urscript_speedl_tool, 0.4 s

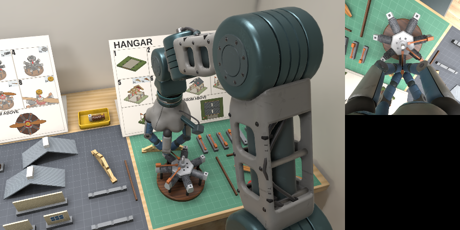R 13 592 514, -1 100 0, -100 -1 2, 11, tips 0 -15 157, 15 0 158, 0 15 158, -15 0 157. Base. Camera 688, 3 68 73, 100 -5 0

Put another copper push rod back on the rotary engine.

speedl(in_tool([0.001, 0.000, 0.012, 0.00, 0.00, 0.00]), a=5)
rq_move(255)
set_thumb([0.000, 0.000, 0.000])
set_index([0.000, 0.000, 0.000])
set_middle([0.000, 0.000, 0.000])
set_ring([0.000, 0.000, 0.000])
set_base([0.000, 0.000, 0.000])
